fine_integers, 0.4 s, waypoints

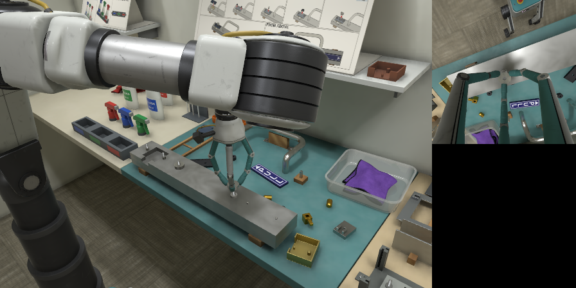R 391 -291 108, 0 -1 -100, 79 62 -1, 25, tips 0 -16 199, 16 10 199, -18 11 199. Base. Camera -146 -763 672, 61 59 -52, 66 -75 -8
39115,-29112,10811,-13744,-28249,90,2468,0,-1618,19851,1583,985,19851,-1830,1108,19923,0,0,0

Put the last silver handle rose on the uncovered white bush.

39006,-29117,9059,-13742,-28247,90,1009,-100,-618,19553,16,296,19341,121,142,19224,5,1,0
